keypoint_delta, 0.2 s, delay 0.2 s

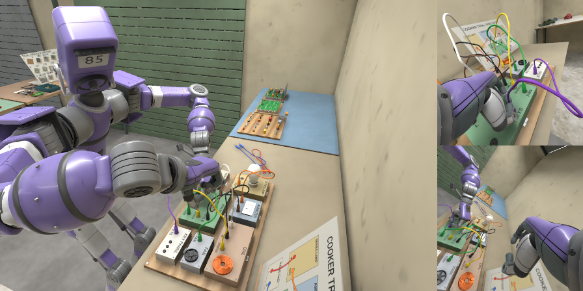R -22 375 422, 29 95 15, 55 -29 78, 13, tips 17 27 106, 17 67 107, 6 44 75, -10 40 66. L -79 640 705, -26 94 -22, -50 6 87, 0, tips 18 -36 105, 19 -53 107, 7 -44 63, -10 -42 56. Base. Camera 694, 0 50 86, 100 -1 0

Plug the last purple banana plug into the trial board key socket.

R501500499497502497502499505t500500500m500500500r500500500 L497516502496501506501501498t501490496i502511494m500500500r500501501 B500500500
